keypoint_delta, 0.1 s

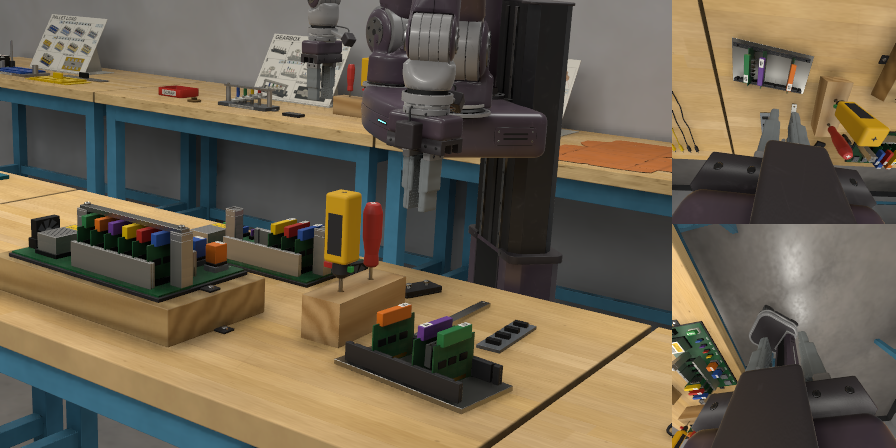R -25 286 2371, 0 100 0, 60 1 80, 40. L 129 311 1395, -1 100 1, -73 -2 68, 16. Base. Camera 1415, 1 24 97, 100 -4 0

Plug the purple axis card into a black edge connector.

R500500499500500501500500501 L517542460503500497502499497 B500500500
